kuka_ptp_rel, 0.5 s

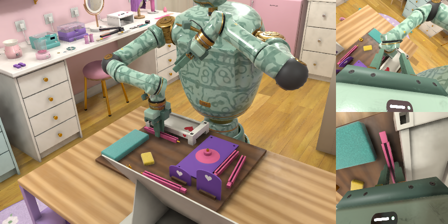R joints 84 22 -88 108 -143 109 -39, 426 -34 798, 0 0 -100, -100 0 0, 15. L joints 105 38 -61 140 111 -91 72, 377 34 1083, 35 -61 -71, -87 -50 0, 44. Torso joints 229. Base. Camera 1234 686 1501, -67 -56 -49, -61 79 -5

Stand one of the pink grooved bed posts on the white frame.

R: PTP_REL {A1 1.39, A2 6.85, A3 9.71, A4 2.63, A5 14.10, A6 -2.59, A7 -12.62}
R: GRIP(0.0)
